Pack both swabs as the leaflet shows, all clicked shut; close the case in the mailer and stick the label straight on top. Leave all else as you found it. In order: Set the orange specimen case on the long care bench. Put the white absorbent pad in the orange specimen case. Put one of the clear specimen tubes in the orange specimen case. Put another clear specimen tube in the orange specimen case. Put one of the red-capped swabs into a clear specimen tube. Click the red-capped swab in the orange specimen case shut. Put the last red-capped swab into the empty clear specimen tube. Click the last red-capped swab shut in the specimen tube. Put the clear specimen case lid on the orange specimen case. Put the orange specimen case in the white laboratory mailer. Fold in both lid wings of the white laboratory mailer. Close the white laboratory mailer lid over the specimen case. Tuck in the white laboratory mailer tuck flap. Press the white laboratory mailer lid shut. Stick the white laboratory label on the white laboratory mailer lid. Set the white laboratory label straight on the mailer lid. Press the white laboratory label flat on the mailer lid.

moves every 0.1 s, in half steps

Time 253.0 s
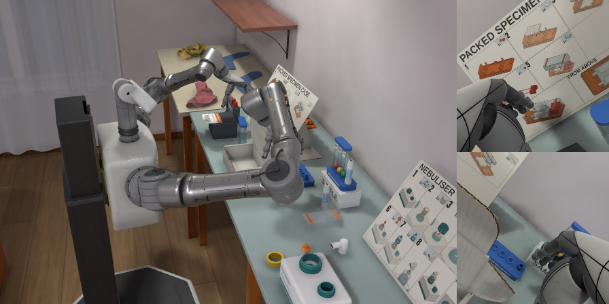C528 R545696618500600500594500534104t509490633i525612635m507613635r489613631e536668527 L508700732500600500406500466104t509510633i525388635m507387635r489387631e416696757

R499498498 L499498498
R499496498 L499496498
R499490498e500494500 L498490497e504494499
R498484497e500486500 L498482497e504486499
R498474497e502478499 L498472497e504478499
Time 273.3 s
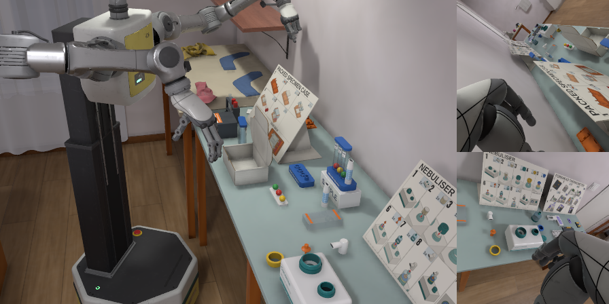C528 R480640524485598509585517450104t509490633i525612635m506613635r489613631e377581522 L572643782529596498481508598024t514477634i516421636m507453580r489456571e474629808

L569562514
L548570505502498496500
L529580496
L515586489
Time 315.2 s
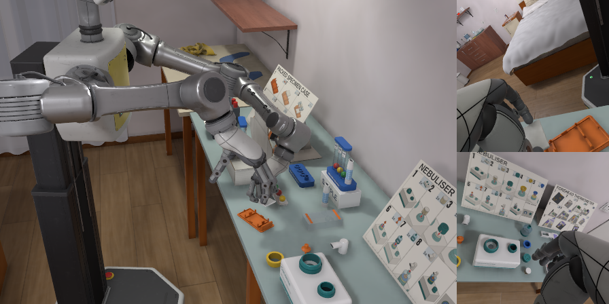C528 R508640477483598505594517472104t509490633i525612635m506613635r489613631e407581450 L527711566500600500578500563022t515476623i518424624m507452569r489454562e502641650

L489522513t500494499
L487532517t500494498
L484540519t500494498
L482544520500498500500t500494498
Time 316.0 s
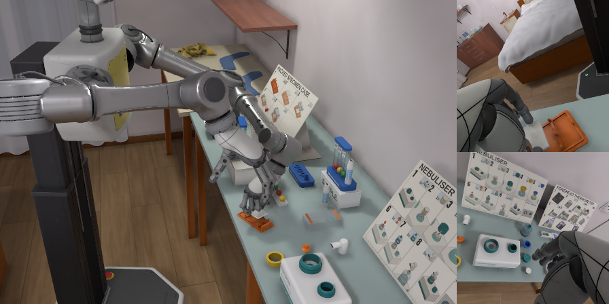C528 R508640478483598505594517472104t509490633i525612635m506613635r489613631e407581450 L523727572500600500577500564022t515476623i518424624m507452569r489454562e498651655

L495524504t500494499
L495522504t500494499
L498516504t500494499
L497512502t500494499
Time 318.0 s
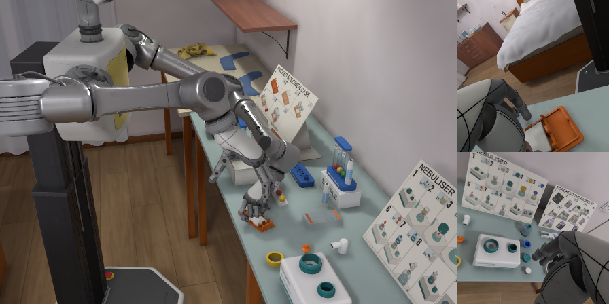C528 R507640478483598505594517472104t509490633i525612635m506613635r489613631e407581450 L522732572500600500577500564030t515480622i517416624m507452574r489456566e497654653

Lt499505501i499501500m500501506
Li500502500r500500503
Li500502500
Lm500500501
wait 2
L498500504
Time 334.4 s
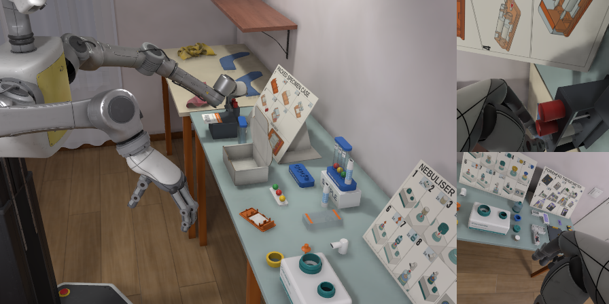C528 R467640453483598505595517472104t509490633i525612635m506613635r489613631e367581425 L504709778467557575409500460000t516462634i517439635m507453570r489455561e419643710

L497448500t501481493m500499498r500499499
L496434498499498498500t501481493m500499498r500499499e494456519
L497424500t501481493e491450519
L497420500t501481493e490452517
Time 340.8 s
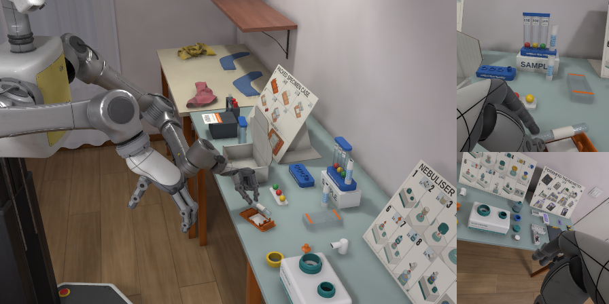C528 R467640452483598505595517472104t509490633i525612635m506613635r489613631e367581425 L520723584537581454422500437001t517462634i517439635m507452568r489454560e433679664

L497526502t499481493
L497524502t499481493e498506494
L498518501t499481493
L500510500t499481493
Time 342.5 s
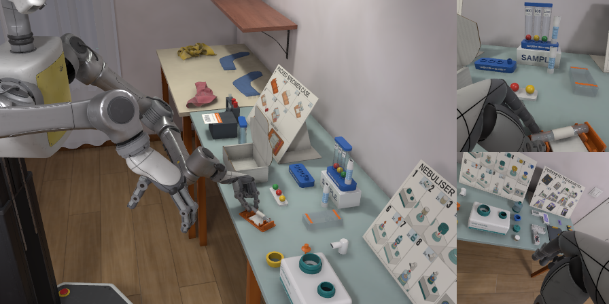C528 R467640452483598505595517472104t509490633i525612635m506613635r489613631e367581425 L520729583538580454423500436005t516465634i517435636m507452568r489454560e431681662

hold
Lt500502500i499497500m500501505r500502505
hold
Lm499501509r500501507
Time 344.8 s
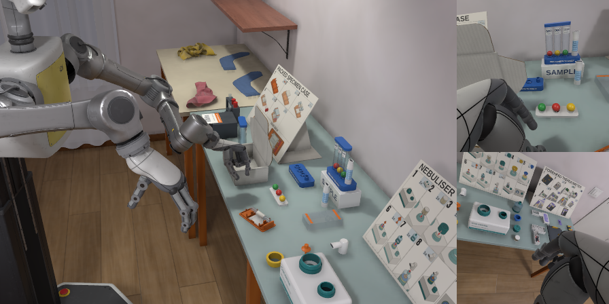C528 R467640453483598505595517472104t509490633i525612635m506613635r489613631e367581425 L511712611530589466419505441014t515471634i517429636m507453580r489457571e428666688

L474460605524506510500e484432573
L476460604523508511500e480430568
L477458605523508511500e476426566
L474458605524508510500e473426561
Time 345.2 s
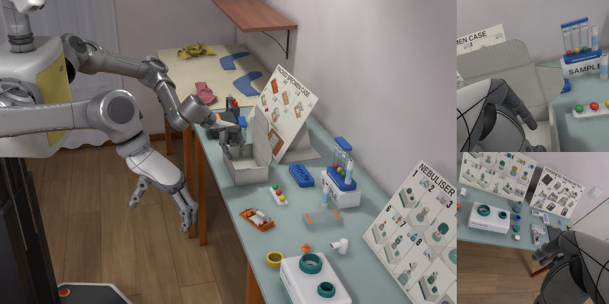C528 R467640452483598505595517472104t509490633i525612635m506613635r489613631e367581425 L506704632523595480416509447014t515471634i517429636m507453580r489457571e423652703

L473458603524508510500e469426557
L473460603524506510500e464426553
L475460602523506511500
L475460602523506511500
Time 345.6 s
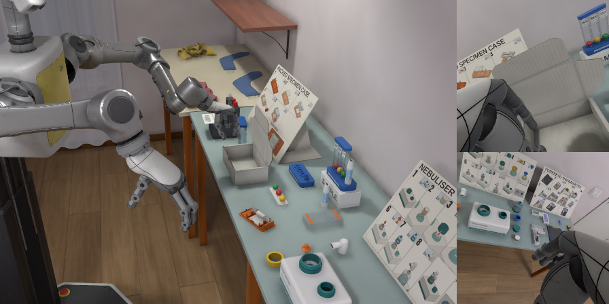C528 R467640453483598505595517472104t509490633i525612635m506613635r489613631e367581425 L501697652517598494413512452014t515471634i517429636m507453580r489457571e415636715

L475460602523508508500
L475460602523508508500
L475462602524506510500e453428531
L479468601524506510500e462432522
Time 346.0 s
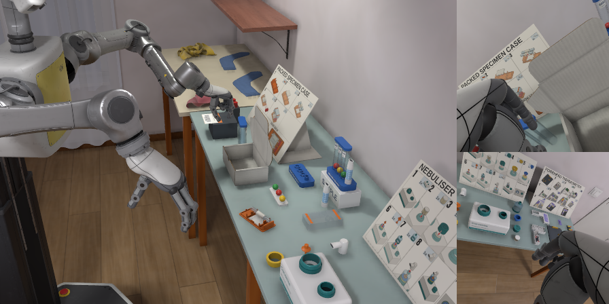C528 R467640453483598505595517472104t509490633i525612635m506613635r489613631e367581425 L494688676510599511409513460014t515471634i517429636m507453580r489457571e404622722

L485476602523506511500
L496488604523506511500
L503500606524508510500
L507512609526508508500
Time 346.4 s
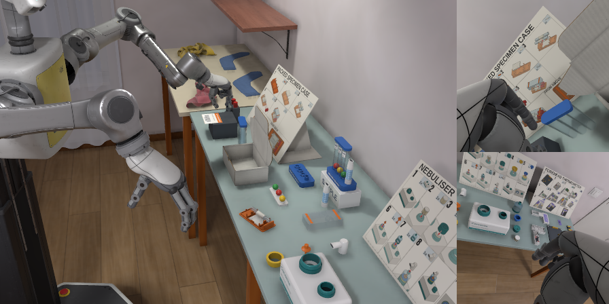C528 R467640453483598505595517472104t509490633i525612635m506613635r489613631e367582425 L493685699503596528407512467014t515471634i517429636m507453580r489457571e397612725

L510514609525508507500
L511514608525508507500
L511514608526508508500e500498500
L511516608526508508500
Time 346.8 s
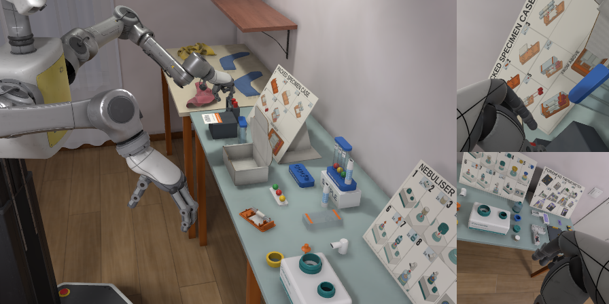C528 R467640453483598505595517472104t509490633i525612635m506613635r489613631e367582425 L495688722499590544404511474014t515471634i517429636m507453580r489457571e395611726

L513514607526508508500
L510518606526508508500
L511516608525508507500
L511516608525508507500
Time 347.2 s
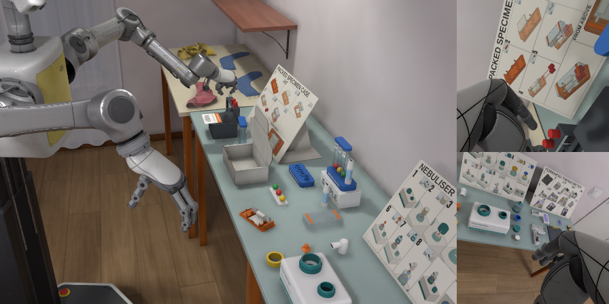C528 R467640453483598505595517472104t509490633i525612635m506613635r489613631e367581425 L497691743496581558402508481014t515471634i517429636m507453580r489457571e396614726

L510516606525508507500
L510518606526508508500e521530492
L510516606526508508500e525532490
L512514602525508507500e528536487
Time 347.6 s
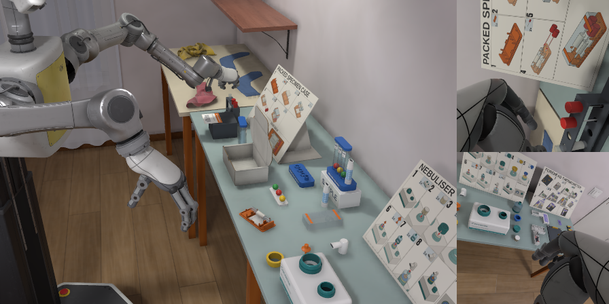C528 R467640453483598505595517472104t509490633i525612635m506613635r489613631e367581425 L499695769494568573401503488014t515471634i517429636m507453580r489457571e399619725

L509514595522508506500e528544487
L507510571518506504500
L503508545511504502500
L500502520507502500500
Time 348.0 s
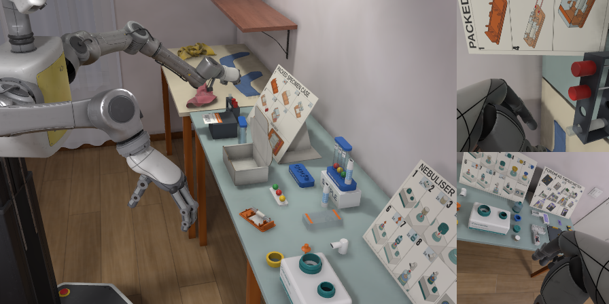C528 R467640453483598505595517472104t509490633i525612635m506613635r489613631e367581425 L501697786494558581400500492014t515471634i517429636m507453580r489457571e403626723

L499500506
hold
hold
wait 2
L498496497
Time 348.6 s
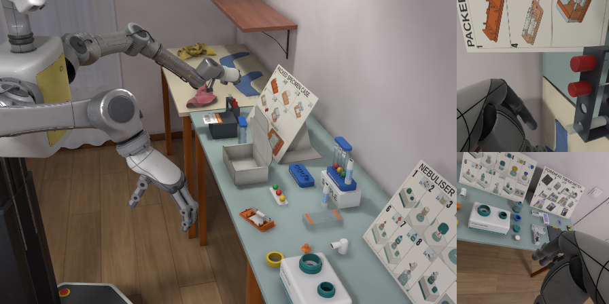C528 R467640453483598505595517472104t509490633i525612635m506613635r489613631e367581425 L501697787494557582400500492014t515471634i517429636m507453580r489457571e403627722

L499496496
hold
hold
hold
L497506500
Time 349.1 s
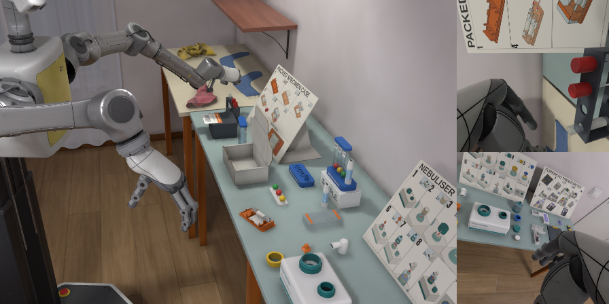C528 R467640453483598505595517472104t509490633i525612635m506613635r489613631e367581425 L501697786494557582400501492014t515471634i517429636m507453580r489457571e404627722

L497516500
L497530500
L497538500
L496542501500500500500
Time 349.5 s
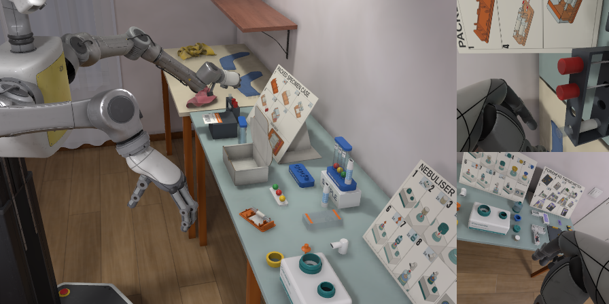C528 R467640453483598505595517472104t509490633i525612635m506613635r489613631e367581425 L501703786494557582400500492014t515471634i517429636m507453580r489457571e405632721

L496540501
L497532500
L496526498
L498518497
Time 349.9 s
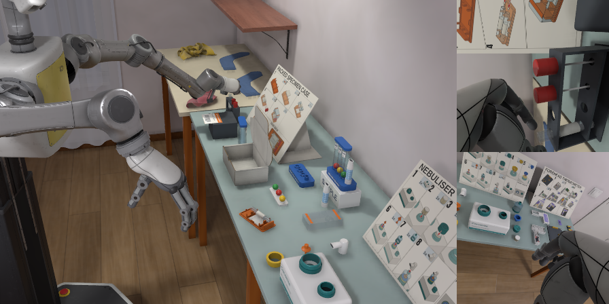C528 R467640453483598505595517472104t509490633i525612635m506613635r489613631e367581425 L501711787494557582400500492014t515471634i517429636m507453580r489457571e406638719

L499508498
L499502498
hold
hold
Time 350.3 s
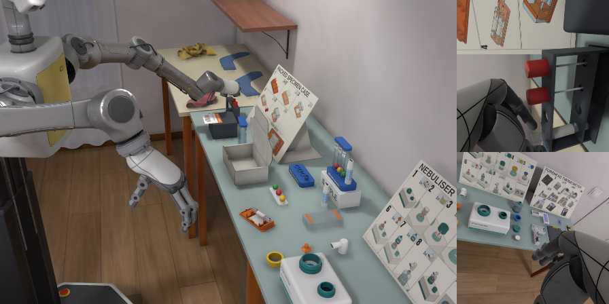C528 R467640453483598505595517472104t509490633i525612635m506613635r489613631e367581425 L501712787494557582400500492014t515471634i517429636m507453580r489457571e406640718

hold
Lt501497500i500504500
Lt501495500i500505500
Li500505500
Lt500496500i500506500
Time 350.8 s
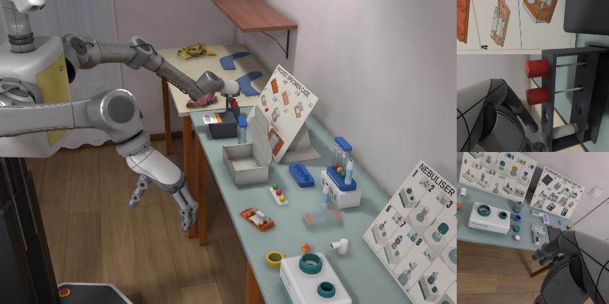C528 R467640453483598505595517472104t509490633i525612635m506613635r489613631e367581425 L501712787494557582400500492007t516466634i517434636m507453580r489457571e406640718

Lt501497500i501506500
Li501506500
Lt499500500i501502499
Lt500492498i501509497m500500499r500500499
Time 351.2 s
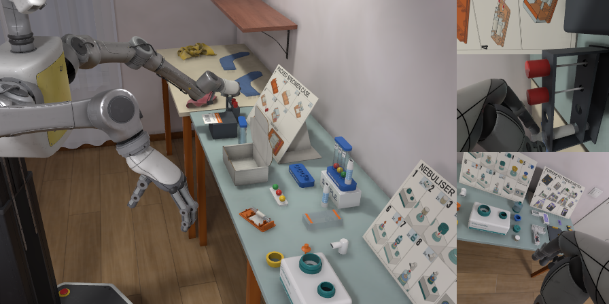C528 R467640453483598505595517472104t509490633i525612635m506613635r489613631e367581425 L501712786494557582400500492005t516466634i517437636m507453580r489457571e406640718

Lt501484495i502515494m500500497r500500497
Lt502479493i503519493m500500496
Lt502481493r500500497
Lt502481493m500500497r500500497
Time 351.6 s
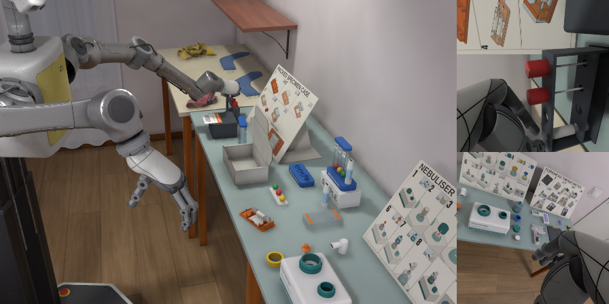C528 R467640453483598505595517472104t509490633i525612635m506613635r489613631e367581425 L501712787494557582400500493002t516463634i517438636m507453576r489456568e406640718

Lt502481493i504519492m500500497r500500497
Lt502482494m500500497r500500497
Lt502482494i503520491m500500497r500499497
L497496500t502482494m500500497r500499497
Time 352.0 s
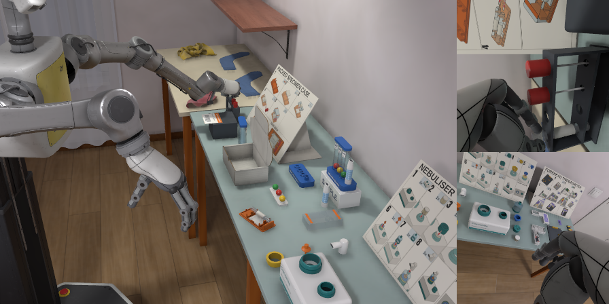C528 R467640453483598505595517472104t509490633i525612635m506613635r489613631e367581425 L501712787494557582400501492002t516463634i521439636m507453572r489456564e406640718

L497490500t502482494m500500497r500499497
L496478498
L496462498t503481493i499519492m500499498r500499498
L497446500
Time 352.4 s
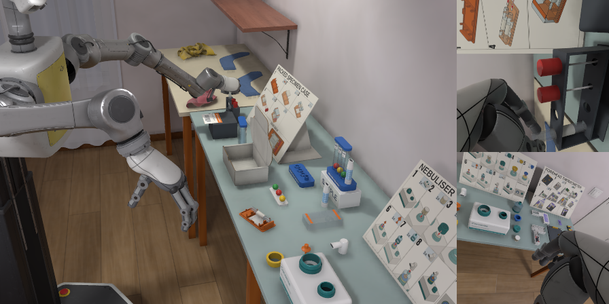C528 R467640453483598505595517472104t509490633i525612635m506613635r489613631e367581425 L501707787494557582400501493002t516464634i518439635m507453569r489455561e405637720

L497432500e495446514
L497426500m500499499r500499500
L497422500
L498422497
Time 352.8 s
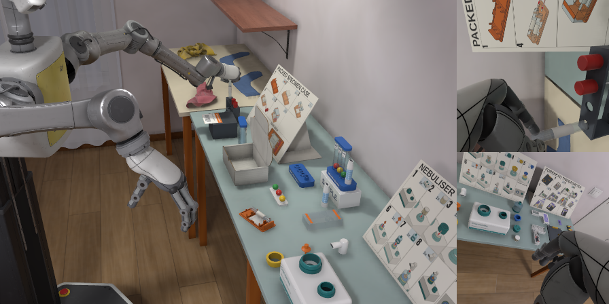C528 R467640453483598505595517472104t509490633i525612635m506613635r489613631e367581425 L501692787494557582400501493003t516463634i517439635m507451568r489454560e403625723

L498422494
L499426481496498498500
L500436458490498497500
L502448434486496495500
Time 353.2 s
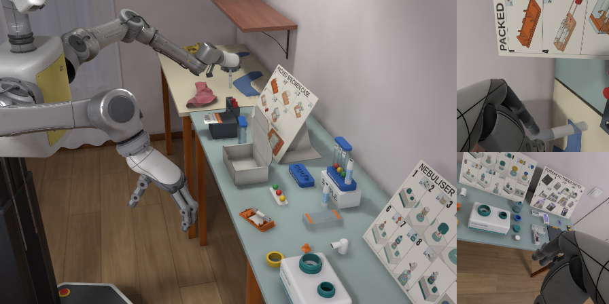C528 R467640453483598505595517472104t509490633i525612635m506613635r489613631e367581425 L501680782495560580400502492003t516463634i517439635m507451568r489454560e399615725

L503460412483496493500
L504466399479494491500e491468501
L503470394479494491500e497472500
L504470393479494491500e503478498
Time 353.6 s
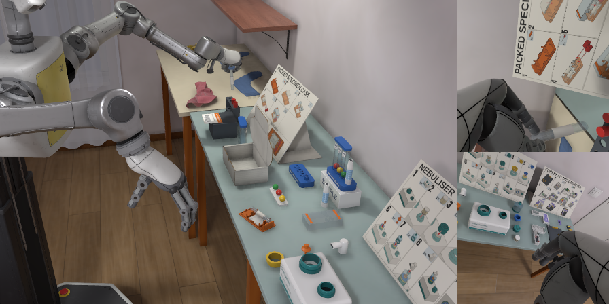C528 R467640453483598505595517472104t509490633i525612635m506613635r489613631e367581425 L503672760497571570401507488003t516463634i517439635m507451568r489454560e396607726

L504470393479494491500e503484498
L504470393479494491500e509486496
L503472394477494492500
L504470393476494490500
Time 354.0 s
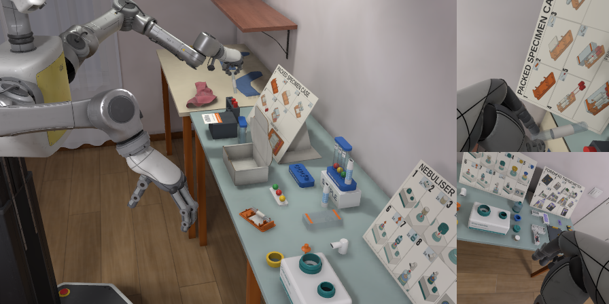C528 R467640453483598505595517472104t509490633i525612635m506613635r489613631e367581425 L504667737500582558402512483003t516463634i517439635m507451568r489454560e396603725

L503470394479494491500
L504470396479494491500
L506472395477494492500
L504472393477494492500
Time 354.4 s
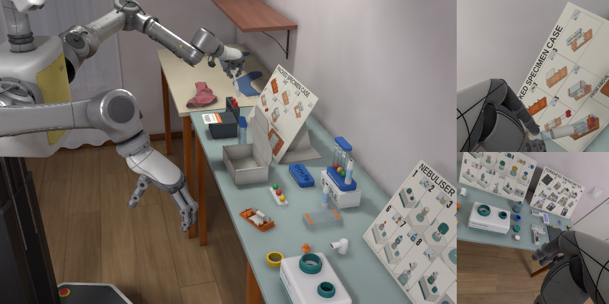C528 R467640453483598505595517472104t509490633i525612635m506613635r489613631e367581425 L506662715504589545404516477003t516463634i517439635m507451568r489454560e399603724

L503470394479494491500
L502470397479494491500e532502487
L503472394479496491500
L504480396479496491500
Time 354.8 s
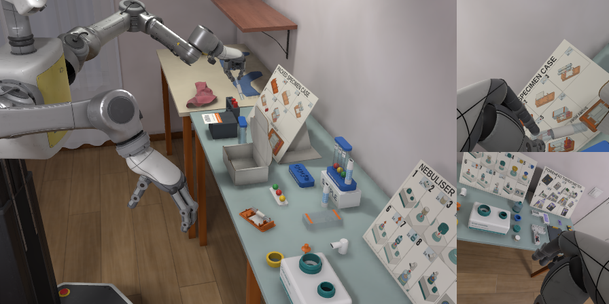C528 R467640453483598505595517472104t509490633i525612635m506613635r489613631e367582425 L507656692509595531406519471003t516463634i517439635m507451568r489454560e405604722

L502494400479494491500
L501516403480494492500
L502536407480496492500
L502550410481496491500
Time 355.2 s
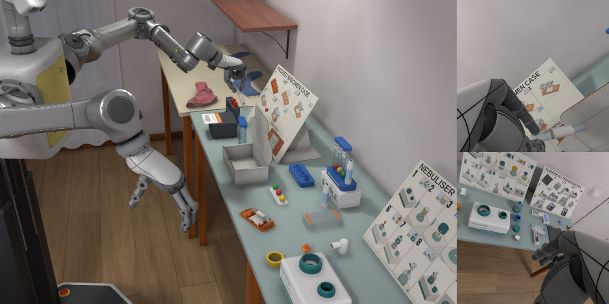C528 R467640453483598505595517472104t509490633i525612635m506613635r489613631e367582425 L508659674513597519408519465003t516463634i517439635m507451568r489454560e413610719

L503554412481496491500e549552472
Re504494499 L502556410481496491500
L502556410481496491500
L500558411481496491500
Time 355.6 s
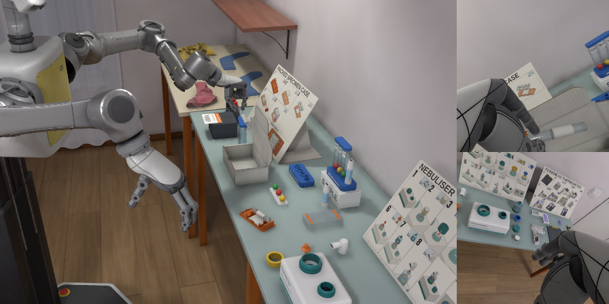C528 R467640453483598505595517472104t509490633i525612635m506613635r489613631e367581425 L510673652520598505411520458003t516463634i517438635m507451568r489454560e423621713

L500560411480496492500
L502558410481496491500
L502558410481496491500
L502558410480496490500e530574446
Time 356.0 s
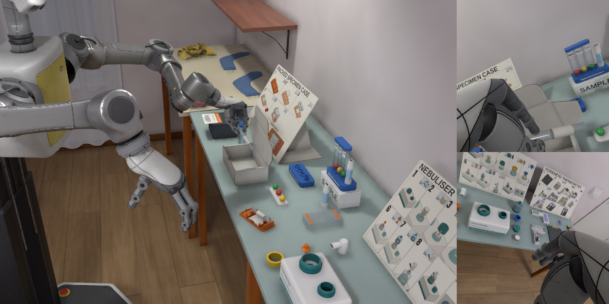C528 R467640453483598505595517472104t509490633i525612635m506613635r489613631e367581425 L511684635525597494414520454003t516463634i517438635m507451568r489454560e430637703

L502558410480496490500e526570444
L502558410481496491500e523572439
L500558411481496491500e518574436
L500558411480496490500e514572433
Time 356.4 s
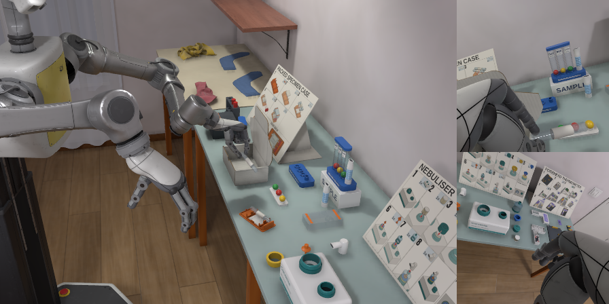C528 R467640452483598505595517472104t509490633i525612635m506613635r489613631e367581425 L512696616531593482416518448003t516463634i517438635m507451568r489454560e435652691

L500558411480496490500e510568431
L502558410481496491500e507566428
L502558410481494491500e502564424
L501556416481494491500e499560427
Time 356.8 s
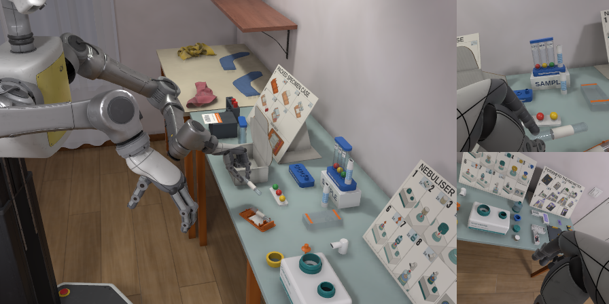C528 R467640452483598505595517472104t509490633i525612635m506613635r489613631e367581425 L514708596538588472419516443003t516463634i517438635m507451568r489454560e437666676

L500552418481496491500e496554429
L501546433484498492500e494544440
L501530453488498494500e496528456
L500516476492498496500
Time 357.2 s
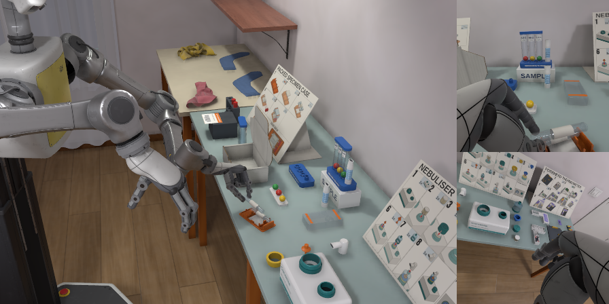C528 R467640452483598505595517472104t509490633i525612635m506613635r489613631e367581425 L515718580543582463422514439003t516463634i517438635m507451568r489454560e436675664

L499506491
hold
hold
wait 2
L498498504
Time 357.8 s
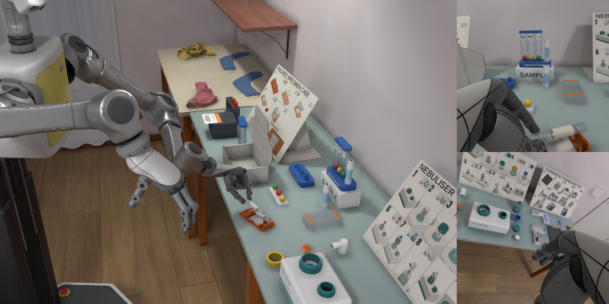C528 R467640452483598505595517472104t509490633i525612635m506613635r489613631e367581425 L515718579544582463422514439002t516463634i517438635m507451568r489454560e436676663

L497498507
hold
hold
hold
L497506502499500498500
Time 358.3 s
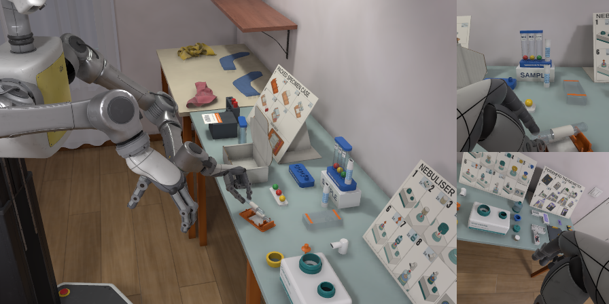C528 R467640452483598505595517472104t509490633i525612635m506613635r489613631e367581425 L514718580544582463422514439002t516463634i517438635m507451568r489454560e436676663

L497514502498500497500
L496524505494502495500
L496530505491502494500
L495534506491500494500e484514502
